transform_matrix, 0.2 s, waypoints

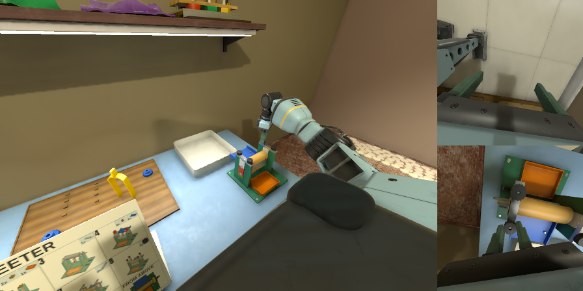R 496 -606 1017, 0 0 -100, -43 90 0, 25. L 13 324 417, -1 0 -100, 2 100 0, 110. Base. Camera 101 -49 1446, 67 -46 -59, -57 -82 0
right matrix: -0.902 -0.431 -0.005 0.496 -0.431 0.902 -0.003 -0.606 0.005 -0.001 -1.000 1.017; gripper: 0.025
left matrix: -1.000 0.017 -0.008 0.013 0.017 1.000 -0.005 0.324 0.008 -0.005 -1.000 0.417; gripper: 0.110
base: 0.000 0.000 0.000

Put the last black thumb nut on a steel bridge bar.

right matrix: -0.903 -0.429 -0.005 0.496 -0.429 0.903 -0.003 -0.606 0.005 0.000 -1.000 1.017; gripper: 0.017
